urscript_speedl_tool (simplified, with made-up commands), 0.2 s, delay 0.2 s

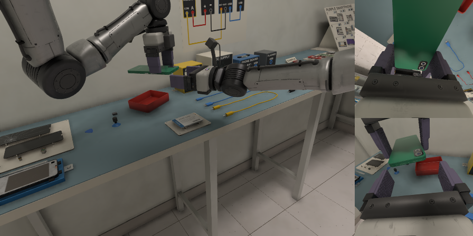R -1 191 664, -86 0 51, 51 0 86, 94. L -65 156 687, 0 100 0, 44 0 90, 74. Base. Camera 1193, -4 45 89, 100 9 0

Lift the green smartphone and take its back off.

right: speedl(in_tool([0.001, -0.001, 0.062, 0.00, 0.00, 0.00]), a=5)
right: rq_move(0)
left: speedl(in_tool([0.000, 0.006, -0.003, 0.00, 0.00, 0.00]), a=5)
left: rq_move(92)
set_base([0.000, 0.000, 0.00])
